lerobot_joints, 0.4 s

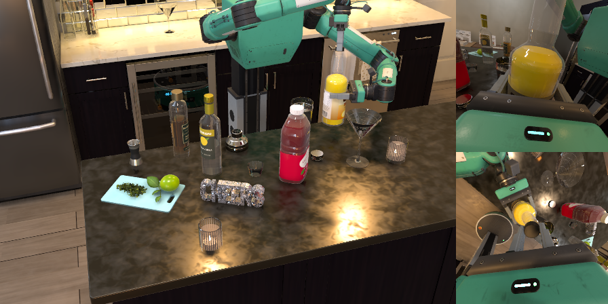R joints 114 3 -85 82 96 -104 -154, 568 84 357, 26 -13 -96, 76 -59 28, 31. L joints 57 35 -60 83 -29 77 -84, 570 63 183, -44 -90 0, -90 44 0, 81. Torso joints 841. Base. Camera 2135 -982 1042, -80 31 -52, 37 93 -2
{"right_j1.pos": 113.6, "right_j2.pos": 2.7, "right_j3.pos": -85.2, "right_j4.pos": 81.8, "right_j5.pos": 96.1, "right_j6.pos": -103.8, "right_j7.pos": -154.0, "right_grip.pos": 29, "left_j1.pos": 57.3, "left_j2.pos": 35.3, "left_j3.pos": -59.7, "left_j4.pos": 82.8, "left_j5.pos": -29.1, "left_j6.pos": 77.3, "left_j7.pos": -84.4, "left_grip.pos": 73, "t1.pos": 840.6, "forward.pos": 0.0, "left.pos": 0.0, "turn_left.pos": 0.0}

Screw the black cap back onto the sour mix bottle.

{"right_j1.pos": 113.5, "right_j2.pos": 3.2, "right_j3.pos": -86.6, "right_j4.pos": 81.2, "right_j5.pos": 95.7, "right_j6.pos": -102.7, "right_j7.pos": -155.2, "right_grip.pos": 0, "left_j1.pos": 57.3, "left_j2.pos": 35.3, "left_j3.pos": -59.7, "left_j4.pos": 83.0, "left_j5.pos": -29.0, "left_j6.pos": 77.2, "left_j7.pos": -84.3, "left_grip.pos": 64, "t1.pos": 841.3, "forward.pos": 0.0, "left.pos": 0.1, "turn_left.pos": 0.0}
